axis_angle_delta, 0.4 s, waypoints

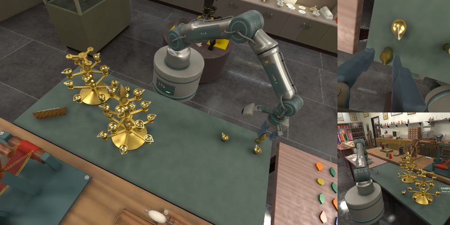R 214 642 74, 0 0 -100, 20 -98 0, 47. Base. Camera 921 423 878, -53 -25 -81, -54 84 9

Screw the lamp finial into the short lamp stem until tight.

position: 0.0 0.2 -3.3; gripper: 3.9
base: 0.0 0.0 0.0
